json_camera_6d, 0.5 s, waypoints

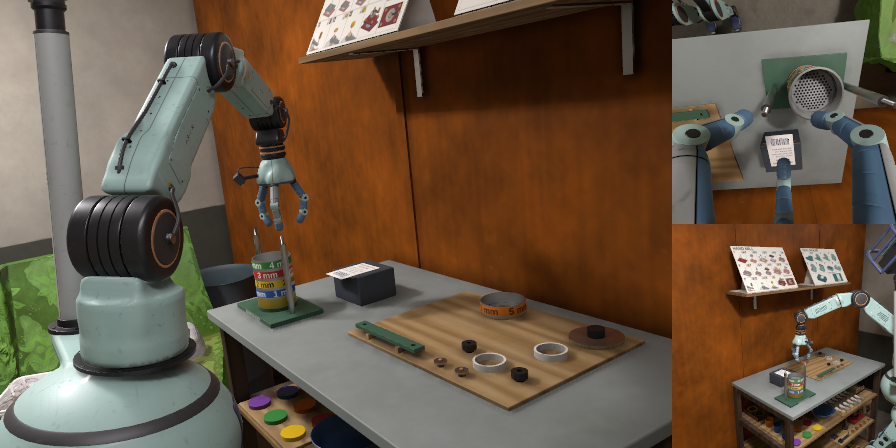R -127 -8 1468, 12 97 20, 8 -21 97, 71, tips 0 -47 147, 36 21 147, -37 21 147. Base. Camera 498, -12 -97 -19
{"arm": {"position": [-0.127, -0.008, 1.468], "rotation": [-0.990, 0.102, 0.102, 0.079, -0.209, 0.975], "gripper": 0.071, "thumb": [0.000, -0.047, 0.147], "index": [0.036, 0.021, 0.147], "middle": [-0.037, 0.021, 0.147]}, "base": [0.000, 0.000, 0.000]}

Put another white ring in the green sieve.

{"arm": {"position": [-0.050, 0.015, 1.396], "rotation": [-0.972, 0.072, 0.222, 0.202, -0.219, 0.955], "gripper": 0.029, "thumb": [0.000, -0.024, 0.147], "index": [0.016, 0.010, 0.147], "middle": [-0.016, 0.010, 0.147]}, "base": [0.000, 0.000, 0.000]}
